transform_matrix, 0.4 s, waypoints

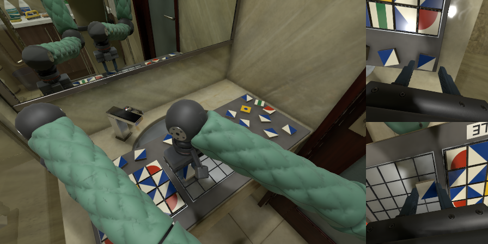R 527 99 59, 0 0 -100, -3 100 0, 39. L 696 358 57, 0 0 -100, 10 100 0, 54. Camera 316 236 510, 61 -37 -70, -54 -84 -3
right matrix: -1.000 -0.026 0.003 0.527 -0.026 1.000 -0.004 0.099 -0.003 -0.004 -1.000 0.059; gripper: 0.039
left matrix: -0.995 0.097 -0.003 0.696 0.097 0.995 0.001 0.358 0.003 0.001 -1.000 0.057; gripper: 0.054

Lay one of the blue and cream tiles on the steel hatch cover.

right matrix: -1.000 -0.012 0.003 0.524 -0.012 1.000 -0.002 0.104 -0.003 -0.002 -1.000 0.059; gripper: 0.035
left matrix: -0.995 0.097 -0.003 0.696 0.097 0.995 0.002 0.358 0.003 0.002 -1.000 0.057
